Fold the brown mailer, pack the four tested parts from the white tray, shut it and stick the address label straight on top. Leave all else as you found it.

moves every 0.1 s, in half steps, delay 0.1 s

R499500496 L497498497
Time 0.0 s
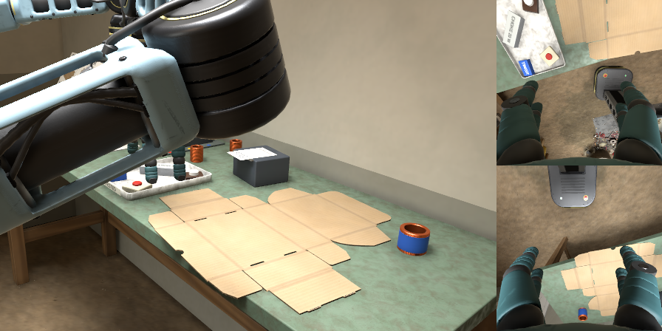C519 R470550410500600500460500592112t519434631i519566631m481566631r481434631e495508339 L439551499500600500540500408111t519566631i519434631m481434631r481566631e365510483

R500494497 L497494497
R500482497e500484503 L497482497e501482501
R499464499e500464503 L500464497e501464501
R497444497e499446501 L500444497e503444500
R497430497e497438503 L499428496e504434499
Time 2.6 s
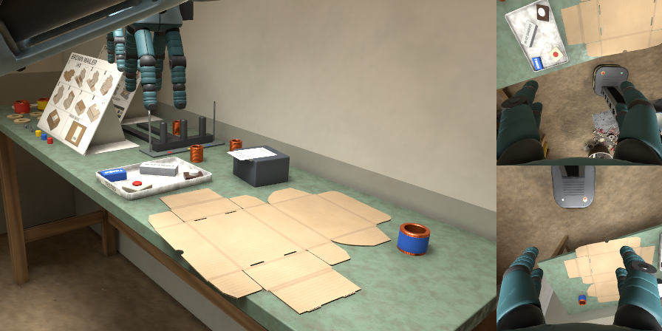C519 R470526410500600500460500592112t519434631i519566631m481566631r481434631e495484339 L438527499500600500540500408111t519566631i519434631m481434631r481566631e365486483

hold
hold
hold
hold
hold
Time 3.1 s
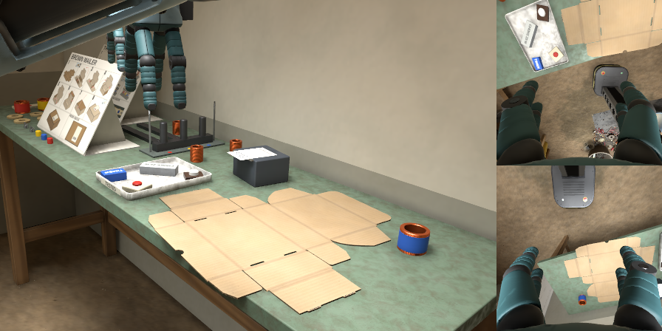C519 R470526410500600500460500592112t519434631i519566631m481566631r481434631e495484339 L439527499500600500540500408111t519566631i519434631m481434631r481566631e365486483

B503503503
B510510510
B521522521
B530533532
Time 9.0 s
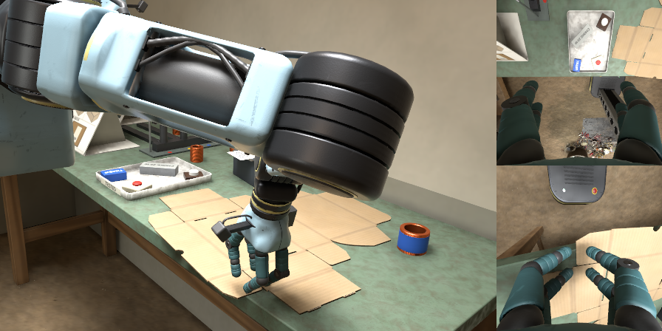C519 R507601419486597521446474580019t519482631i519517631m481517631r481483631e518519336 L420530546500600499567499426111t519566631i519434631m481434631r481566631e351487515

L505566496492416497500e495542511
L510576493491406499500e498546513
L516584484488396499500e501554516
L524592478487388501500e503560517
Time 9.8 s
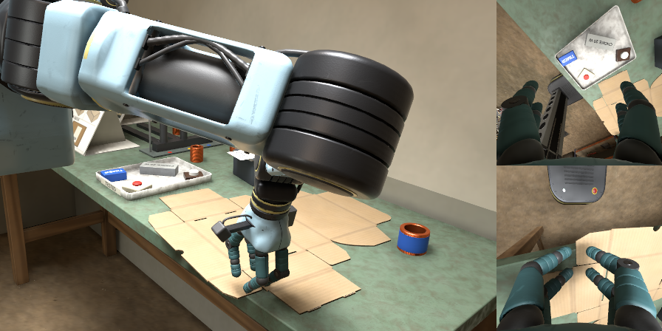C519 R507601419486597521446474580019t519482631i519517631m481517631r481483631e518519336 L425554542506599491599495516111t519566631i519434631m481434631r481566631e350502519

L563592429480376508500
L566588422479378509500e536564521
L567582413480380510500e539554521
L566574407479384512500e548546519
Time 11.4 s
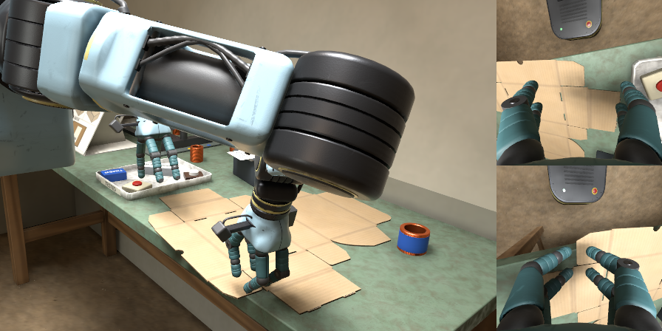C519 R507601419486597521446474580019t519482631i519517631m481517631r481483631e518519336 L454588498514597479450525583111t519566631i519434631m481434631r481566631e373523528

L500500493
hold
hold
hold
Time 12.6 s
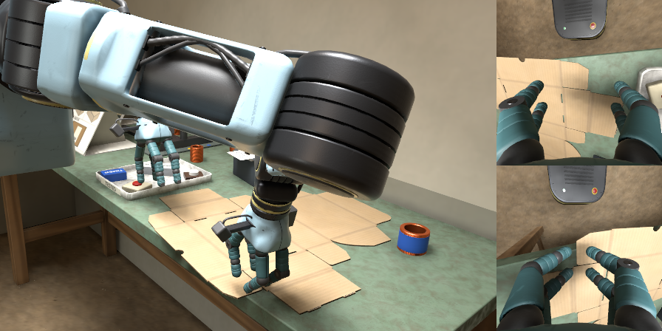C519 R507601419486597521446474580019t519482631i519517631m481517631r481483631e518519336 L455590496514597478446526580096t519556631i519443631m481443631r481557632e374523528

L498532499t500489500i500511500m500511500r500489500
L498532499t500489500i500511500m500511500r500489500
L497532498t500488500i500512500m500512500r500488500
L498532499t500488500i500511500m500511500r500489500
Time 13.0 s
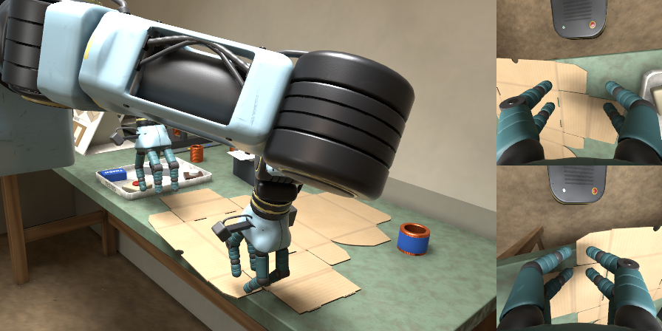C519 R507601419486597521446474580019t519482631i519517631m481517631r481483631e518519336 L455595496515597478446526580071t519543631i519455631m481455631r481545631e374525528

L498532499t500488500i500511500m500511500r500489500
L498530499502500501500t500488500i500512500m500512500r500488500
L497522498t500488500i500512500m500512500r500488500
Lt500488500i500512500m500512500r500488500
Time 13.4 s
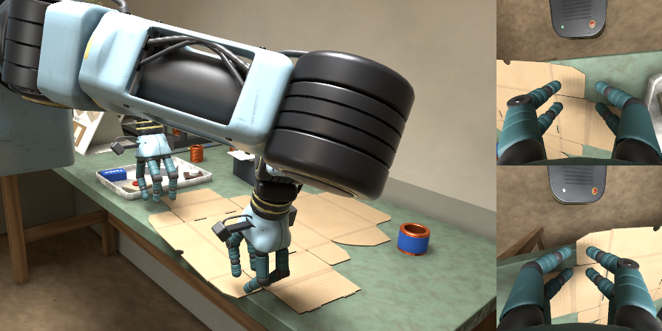C519 R507601419486597521446474580019t519482631i519517631m481517631r481483631e518519336 L455600496515597479446526580043t519528631i519468631m481468631r481532631e375527527

Lt500495500i500512500m500512500r500488500
L498502499t500496500i500506500m500506500r500494500
Lt500499500
Lt500492498i500508497m500508497r500492497
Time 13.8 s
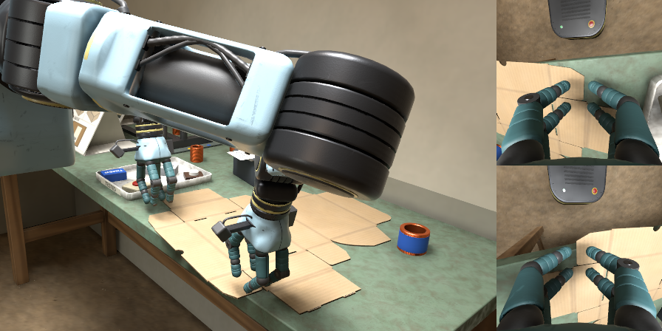C519 R507601419486597521446474580019t519482631i519517631m481517631r481483631e518519336 L454601496514597479446525580023t519520631i519480631m481480631r481520631e376527527

R498502499 Lt500498499i500503499m500503499r500497499
R496512502 L500510497t500501500i500501500m500501500r500499500
R495522504 L501522496t500503501
R494532508 L503532492
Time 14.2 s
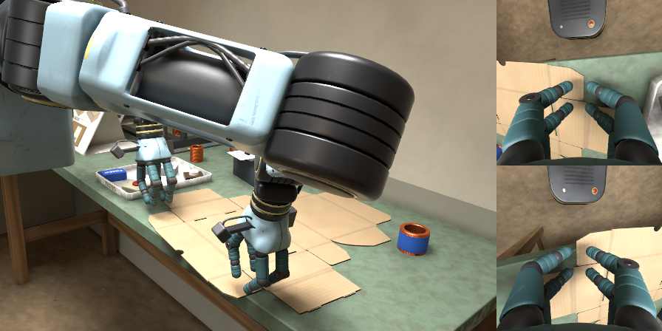C519 R507602419486597521446474580019t519482631i519517631m481517631r481483631e518519336 L455602496514597479446525580018t519517631i519483630m481483630r481517630e376527527

R494536508 L504536491
R491528513 L507528487
R487516515 L510516483
R483506520 L512506479
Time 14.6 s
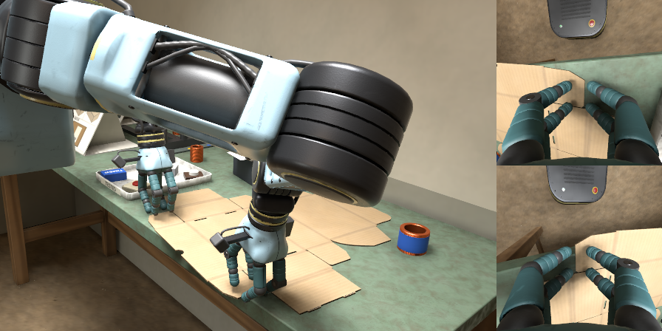C519 R506607421486597521446474580019t519482631i519517631m481517631r481483631e519521339 L456607495514597479446525580020t519518631i519482631m481482631r481518631e377530527

R483500520 L514500478
R487494515 L510496483
R493488510 L507488487
R494480505t500501500 L503480492
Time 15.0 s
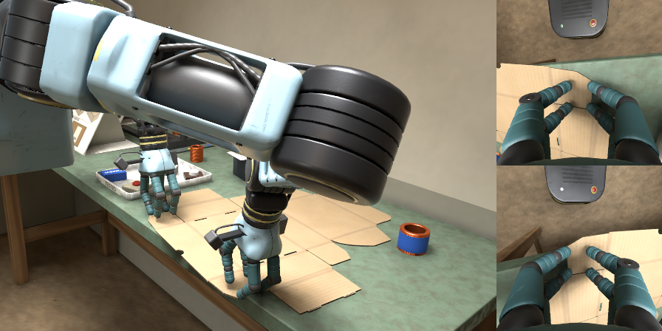C519 R504607423486597521446475580020t519481631i519517631m481517631r481481631e520522342 L457606492514597480446525580021t519519631i519482631m481482631r481519631e380531527

R497470505t500502500 L502470494r500498500
R493458507 L504458491t500497499r500496499
R489450512t500504499r500504499 L508452486t500496499
R482446522t500505499 L513448475t500495499r500495499
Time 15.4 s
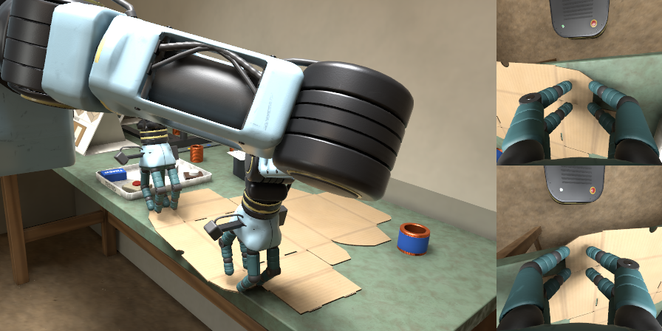C519 R503602424486597521446475580022t519479632i519517631m481517631r481479632e520521342 L458602491514597480446525580022t519521632i519482631m481482631r481521632e380530527

R478446531r500505499 L520446465
R470450542502500501500t500506498r500506499e514488535 L527450455497500498500t500494499r500494499
R464458550505500503500t500507498e516488543 L534456446t500493498r500493498
R458470558508500506500t500508498r500507498 L540470438492500494500r500492498
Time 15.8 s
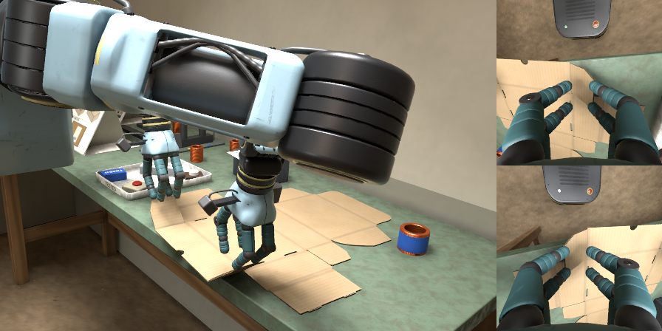C519 R501594428487597520446476580022t519479632i519517631m481517631r481479632e521519344 L460594487514597480446524580023t519521632i519482631m481482631r481521632e382529527

R453484565511500508500t500505499i500499500m500499500r500506499 L545484431489500492500t500492498r500492498e550514496
R451504568516500512500t500506499i500492498m500492498r500509498 L546504429484500488500t500497499i500502500m500502500r500495499
R451520568519500514500t500506498i500486495m500486495r500511496 L545520431479500488500t500498500i500508498m500508498r500495499
R456534562523500516500t500502500i500490496m500490496r500506498 L540534438477500484500t500499500i500512496m500512496r500495499
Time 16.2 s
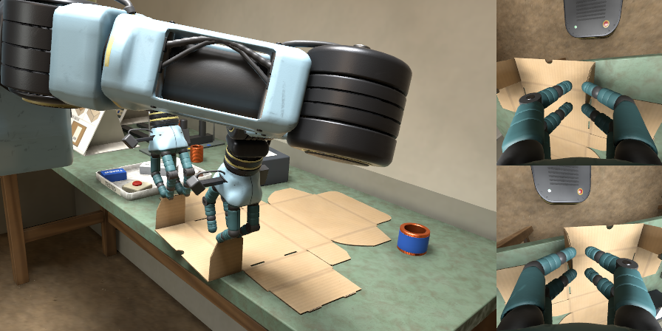C519 R494590437483595525446470579008t519490628i519514630m481514630r481490628e523518351 L467590478517595476447530579011t519510628i519483631m481483631r481510628e390531527

R462544554524500517500t500496502i500497499m500497499r500499501 L534544446476500483500t500503502i500507498m500507498r500500501
R469552544526500516500t500488504i500511503m500510503r500489504 L528554454476500483500t500506503i500501500m500501500r500503502
R475552531524500515500t500486505r500489504 L520552465477500484500t500507503i500496501m500496501r500506502
R489522512514500508500t500487505r500488504 L506522485487500491500t500508503i500495501m500495501r500507502
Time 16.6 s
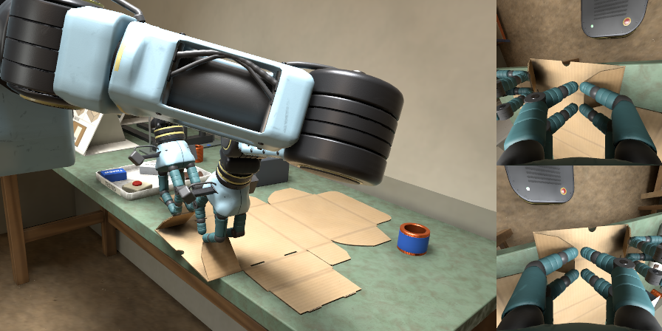C519 R489597446475590536449457575009t519487629i519512629m481512629r481490629e523524356 L473597470524590464450543575003t519510629i519490629m481490629r481508628e393536525

R502478494504500501500t500496501i500504501 L496478502497500498500t500507502i500492502m500492502r500509502
R514442478495500497500t500499500r500497501 L484442518506500502500t500506502
R519424467489500492500r500500499 L476424530513500507500t500505501
R524418460485500490500t500502499r500501499 L472418536515500510500r500502501
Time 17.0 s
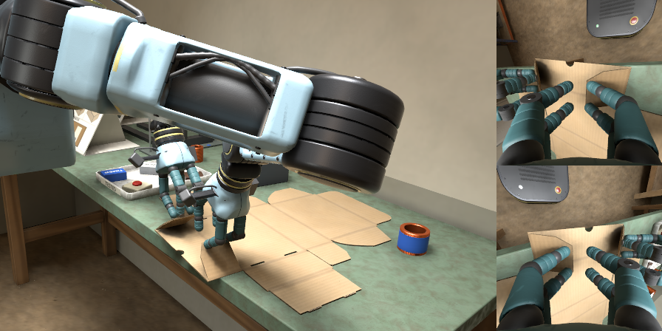C519 R489594445474589538450454573022t519480632i519518631m481517631r481481632e522525354 L472595470526589462450546574019t519519631i519483631m481483631r481517630e391536525

R532420459484500488500 L473420547516500512500
R564444469485500490500e501458481 L498444572515500510500t500499500
R600472483486500492500t500501500 L524472601511500508500t500498500
R630498497489500495500 L547498623510500507500e522484504
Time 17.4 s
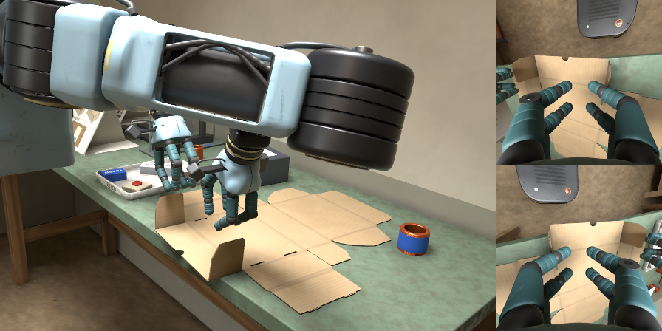C519 R495584440479593532448462576020t519481631i519518631m481517631r481482631e523518350 L470584478522593469448537577021t519520631i519482631m481482631r481518631e389530527

R647510505489500495500 L559510634510500507500e533488502
R651518510492500494500 L565518635510500507500
R648524510492500494500 L565524633511500505500
R640534517493500493500 L568534625509500504500
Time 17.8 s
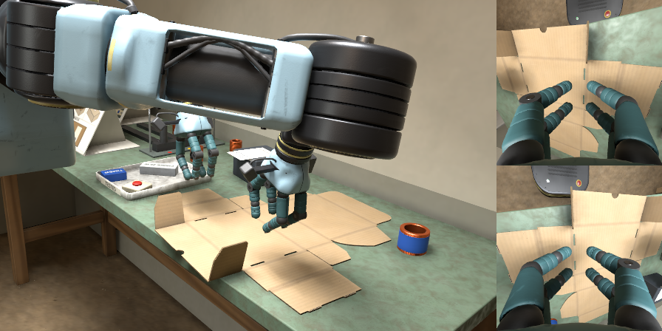C519 R517585441481595526447468578020t519482631i519518631m481517631r481482631e523516351 L479585498518595473447532578020t519518631i519482631m481482631r481518631e393528528

R634546522493502493500 L569548616509500504500
R627560529 L575560605
R613566532495502494500e501530587 L573566594508500503500
R581552524 L554552566
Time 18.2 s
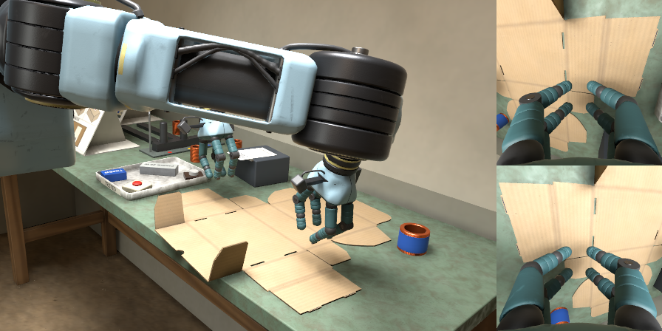C519 R538592444483596523446472580020t519482631i519518631m481517631r481482631e524519359 L489592515515596476447528580020t519518631i519482631m481482631r481518631e403530526

R546532515498500496500
hold
hold
hold
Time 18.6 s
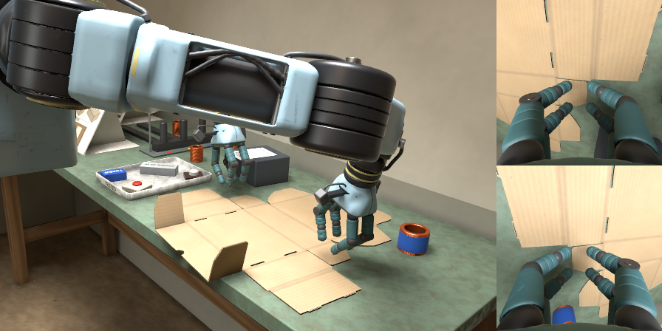C519 R546598447485596522446473580020t519482631i519518631m481517631r481482631e524522367 L495598522514596478446526580020t519518631i519482631m481482631r481518631e411532522

hold
R514522508 L513524512
R527542514 L525544520
R524554517498500499500 L526556519
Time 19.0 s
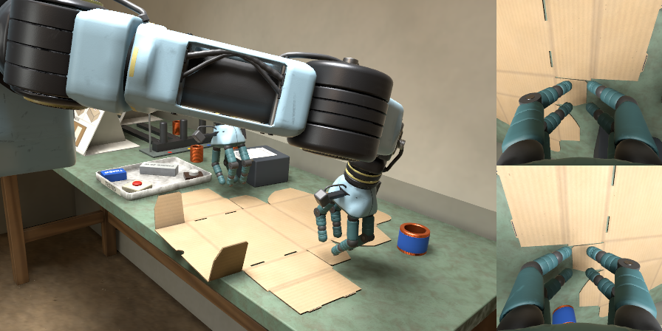C519 R547599447485596522446473580020t519482631i519518631m481517631r481482631e524522368 L495599523515597478446526580020t519518631i519482631m481482631r481518631e412532522

R516554516 L521552508
R501538516 L515536493503500500500
R488520516 L512520484
R484506518 L511508478
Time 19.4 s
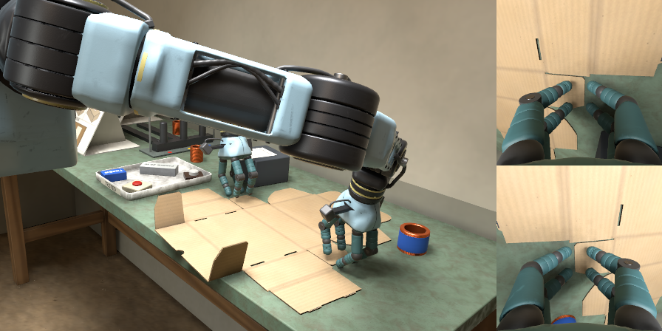C519 R549607450485597521446474580020t519482631i519518631m481517631r481482631e522527374 L499607524514597478446526580020t519518631i519482631m481482631r481518631e418535518

R483500520 L512502477
R488496516 L510496483
R493490510 L507492487
R497492500 L507492487
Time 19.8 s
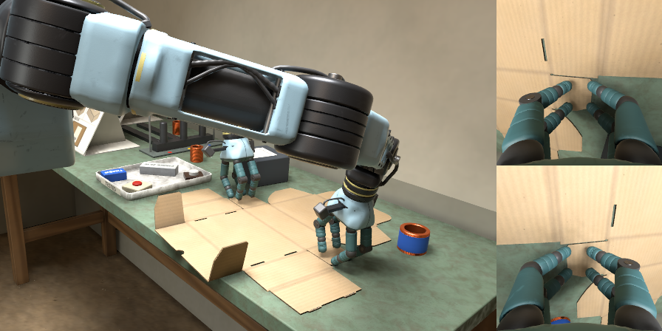C519 R547606452486597521446475580021t519481631i519518631m481517631r481481631e522527377 L501606522514597479446525581021t519519631i519482631m481482631r481520631e420535517

R503492492t500502500r500502500 L509492484r500498499
R507492487 L510492480t500497499r500496499
R507490483t500504499r500504500 L509490477t500496499
R504480488 L507480480r500495499
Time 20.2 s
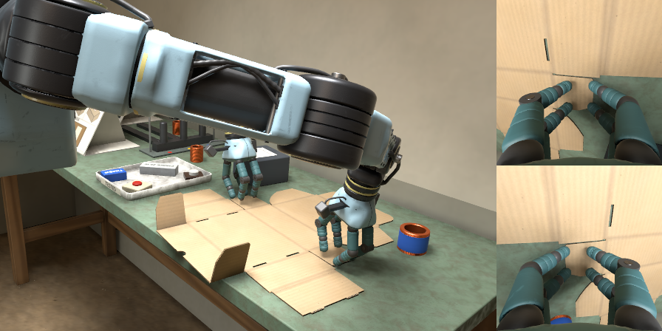C519 R548606452486597521446475580022t519479632i519518631m481517631r481479632e522527376 L502606520514597479446525581022t519521632i519482631m481482631r481521632e420535517

R498468496t500505498r500505499 L507468483t500495499
R493454507t500505499e504476498 L510454483t500495498r500494498
R484446518t500506499r500506499e504474505 L515444476t500494498r500493498
R475442531t500506499e502474514 L521440464
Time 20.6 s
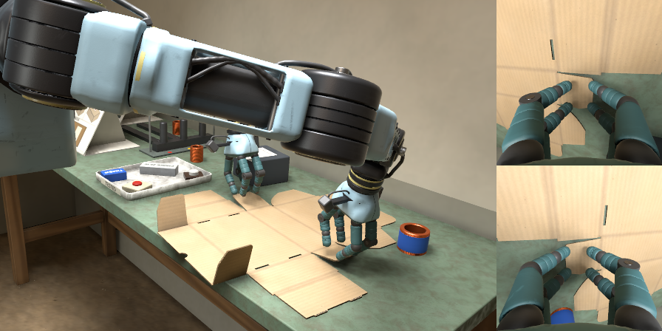C519 R549601451486597521446475580022t519480632i519518631m481517631r481480632e523525374 L503602518514597480446525581022t519521632i519482631m481482631r481521632e421534517

R467442545r500507498e500478524 L529442452t500493498r500493498
R459452557505500503500t500507498e498484533 L537452438495500497500r500492498
R452466567508500506500t500508498r500508498e494494535 L544466428491500496500
R446486575513500509500t500508498r500508498e492504539 L549486422486500492500t500493498
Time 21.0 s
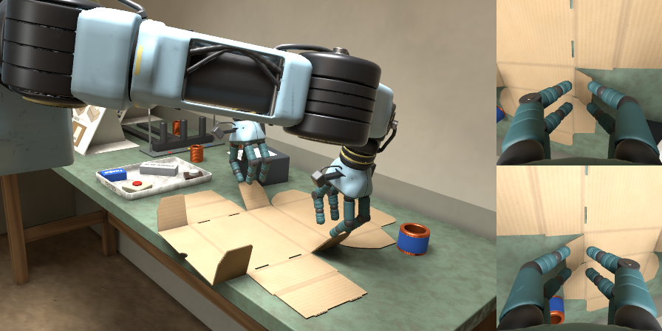C519 R545592456486597521446475580021t519481631i519518631m481517631r481481631e523521376 L507592512515597480446525581020t519518630i519482631m481482631r481519631e423530517

R445508576518500513500 L550508420481500489500r500495499
R448530573523500516500 L547530428476500485500t500500501r500500501
R453544565528500520500t500495502r500496502 L541544436473500483500t500505503r500504503
R463558552529500518500t500492503r500493503 L534556446471500482500t500508504r500507504
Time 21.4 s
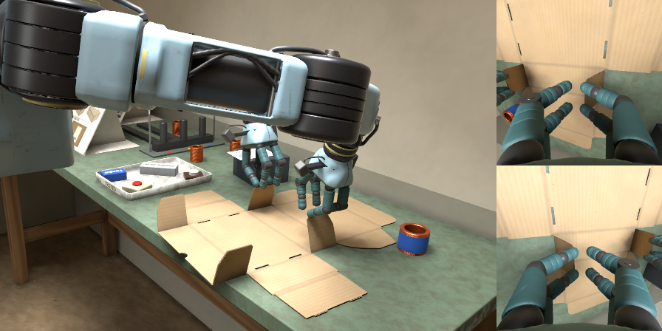C519 R537592468481594529448465578010t519492628i519518631m481517631r481492628e522522381 L515592501520594471448535578010t518508627i519482631m481482631r481508628e428531513

R472560539526500516500t500490503r500490503 L524560460476498483500t500510504r500509504
R487528515515500510500t500489503r500489503 L510530483485498490500t500512504r500511504
R497482498505500503500 L497482500496500495500t500505501r500510502
R508442479495500497500t500496501r500498500 L483442517506500502500r500504500
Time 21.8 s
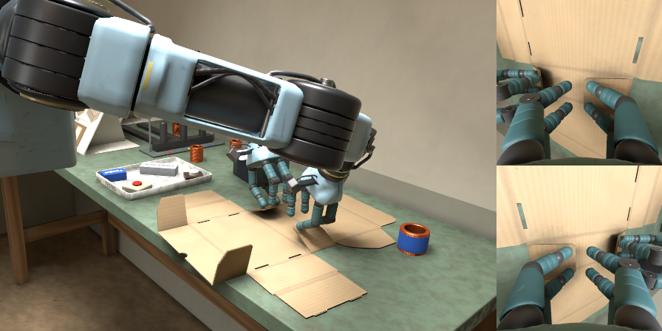C519 R534599474473588539451452573019t519482631i519518631m481517631r481483631e520530384 L519599495526588461451547573020t518518631i519482631m481482631r481516632e429537510

R517422466490500490500t500499500 L476420527513500507500t500499500
R525416459485500490500t500501500e517444480 L470416535515500510500
R528420451484500488500t500502500 L464420543516500512500r500499500
R526446420481500489500 L434446554518500513500r500499500
